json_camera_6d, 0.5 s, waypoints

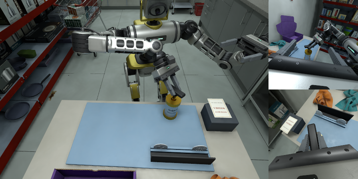R 180 6 662, 46 88 10, -78 46 -43, 27. L 392 -150 599, -96 25 -12, -26 -66 70, 110. Base. Camera 660, -2 -70 -71
{"right": {"position": [0.180, 0.006, 0.662], "rotation": [0.424, -0.117, -0.898, -0.778, 0.461, -0.427], "gripper": 0.027}, "left": {"position": [0.392, -0.150, 0.599], "rotation": [-0.094, -0.707, -0.701, -0.259, -0.663, 0.703], "gripper": 0.110}, "base": [0.000, 0.000, 0.000]}

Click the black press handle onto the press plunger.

{"right": {"position": [0.179, 0.008, 0.664], "rotation": [0.437, -0.081, -0.896, -0.778, 0.465, -0.422], "gripper": 0.057}, "left": {"position": [0.392, -0.148, 0.598], "rotation": [-0.093, -0.705, -0.704, -0.259, -0.665, 0.700], "gripper": 0.110}, "base": [0.000, 0.000, 0.000]}
